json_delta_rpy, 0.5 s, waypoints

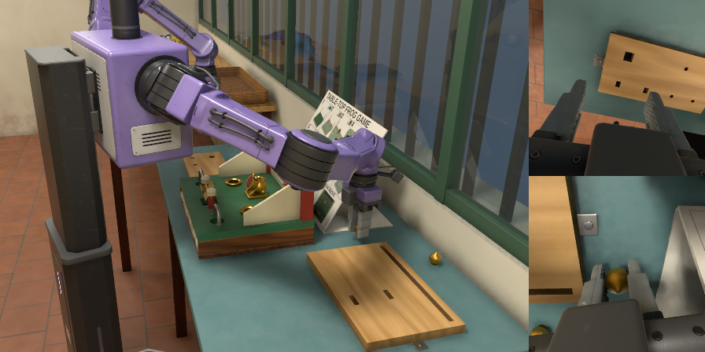R 479 -328 38, 0 0 -100, 9 100 0, 26. L 401 369 171, 0 0 -100, -20 -98 0, 69. Base. Camera -299 -1202 653, 47 80 -38, 86 -50 0

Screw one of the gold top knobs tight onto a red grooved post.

{"right": {"position": {"x": -3.3, "y": 27.1, "z": 186.2}, "rotation": {"roll": 0.1, "pitch": -0.2, "yaw": 4.7}, "grip": 0.00}, "left": {"position": {"x": -0.3, "y": 0.2, "z": -0.1}}, "base": {"forward": -0.1, "left": 0.0, "turn_left": 0.0}}
